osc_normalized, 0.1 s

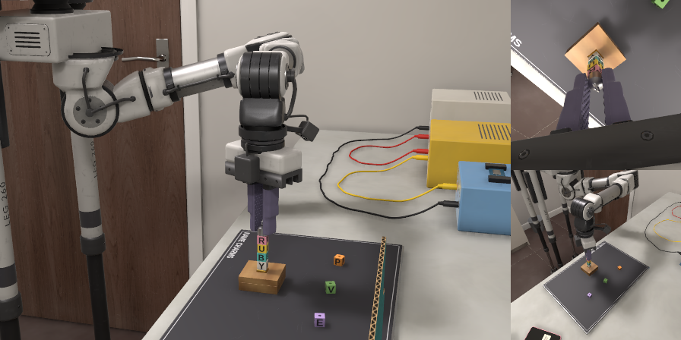R 654 -221 111, 1 0 -100, 91 -41 1, 15. Camera 926 -1118 482, -29 91 -29, 95 30 0

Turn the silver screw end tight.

[-0.004, -0.003, 0.001, 0.006, 0.001, -0.279, 1.00]
